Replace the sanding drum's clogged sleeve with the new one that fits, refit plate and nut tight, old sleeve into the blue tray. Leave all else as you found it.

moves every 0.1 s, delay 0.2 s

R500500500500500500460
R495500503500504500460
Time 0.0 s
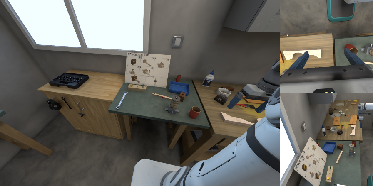C541 R626589325500600500402500518110e555517265

R488500507500511500460
R476499513500522500460
R463499520500533500463
R455499526500540500500
R452500528500543500500
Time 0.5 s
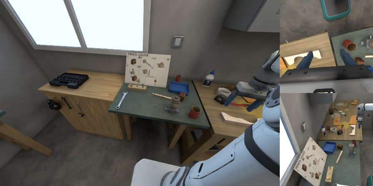C541 R618589329500600500409500541079e553517264

R452500528500544501500
R452499527500544501500
R451499527500544500500
R451500528501544500500
R451500528501544500500
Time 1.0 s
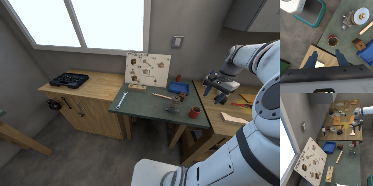C541 R590589345501600499474501597055e547516263

R452500528501544501500
R452501528501543501500
R454502527500542500500
R465507521500532500500
R481514512501518501500
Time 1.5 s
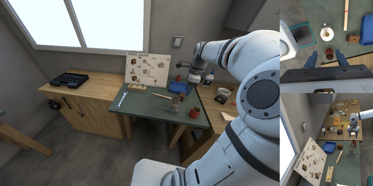C541 R564589359501600500552500585055e546517269

R493513504501507501500
hold
hold
R500500500
R500500500500500500475
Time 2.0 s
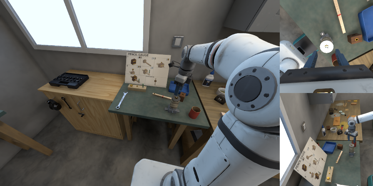C541 R559594362500600500565500576055e546517272

R500504500
R500510500
R501518500
R501524501
R501523501
R500516500
